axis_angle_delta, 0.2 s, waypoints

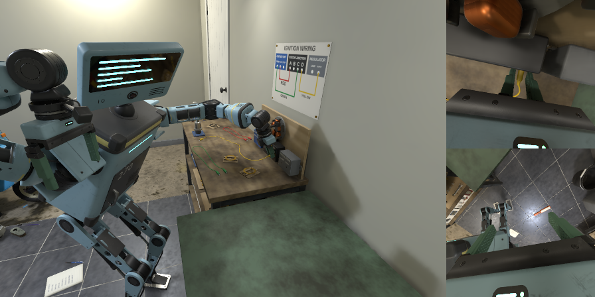R 240 -359 332, 0 0 -100, 0 -100 0, 110. L 687 329 60, 30 15 -94, 46 -89 1, 22. Base. Camera 647 -702 575, -18 88 -43, 98 20 -1

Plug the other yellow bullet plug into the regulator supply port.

right position: 0.0 0.0 0.0
left position: -1.0 -0.2 1.5; rotation: -0.19 0.02 -0.98 0.7
base: 0.0 0.0 0.0
